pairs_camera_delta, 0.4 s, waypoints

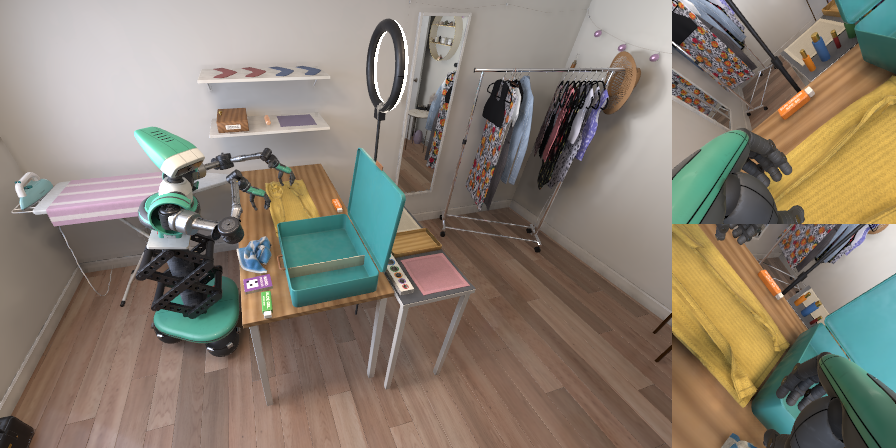R -407 -91 1694, 6 89 44, 90 -24 36, 35, tips 15 22 124, 21 72 125, 4 72 125, -13 72 122, -28 74 110. L -306 -251 1948, -1 82 57, -97 13 -20, 35, tips 15 -22 124, 21 -71 126, 4 -72 125, -12 -72 121, -28 -74 109. Base. Camera 1895, 2 -82 -58

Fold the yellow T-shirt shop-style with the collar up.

R: position x=+3 y=+0 z=+1 rotation rx=+0.0 ry=-0.1 rz=+0.2 grip=-1 thumb thumb_x=+0 thumb_y=+0 thumb_z=+0 index index_x=+0 index_y=+0 index_z=+0 middle middle_x=+0 middle_y=+0 middle_z=+0 ring ring_x=+0 ring_y=+0 ring_z=+0 little little_x=+0 little_y=+0 little_z=+0 | L: position x=+3 y=+1 z=+1 rotation rx=+0.0 ry=-0.1 rz=+0.2 thumb thumb_x=+0 thumb_y=+0 thumb_z=+0 index index_x=+0 index_y=+0 index_z=-1 middle middle_x=+0 middle_y=+0 middle_z=+0 ring ring_x=+0 ring_y=+0 ring_z=+0 little little_x=+0 little_y=+0 little_z=+0 | base forward=+56 left=-10 turn_left=+0.2
